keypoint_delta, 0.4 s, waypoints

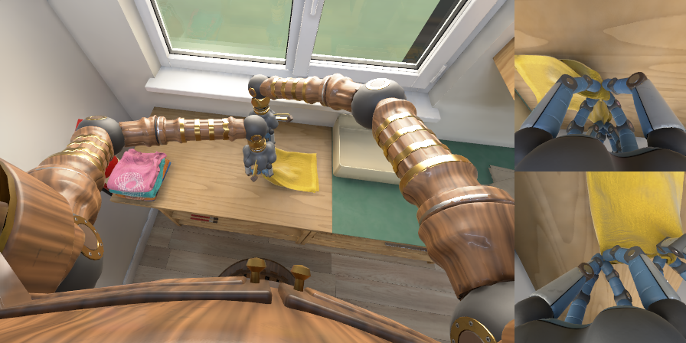R 32 849 599, 8 99 -13, -81 -1 -59, 0, tips 0 -4 181, 19 1 178, 1 11 177, -10 4 181. L 22 849 463, 11 99 4, -80 11 -59, 14, tips 0 18 175, 14 1 173, -1 -15 174, -14 2 173. Base. Camera 1773, 0 88 47, 100 0 0

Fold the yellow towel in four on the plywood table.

R511479499500501499500501499t500520489i480499489m499481488r526496483 L510480498512499508489502492t500483489i476499484m501525484r524498484 B500500500
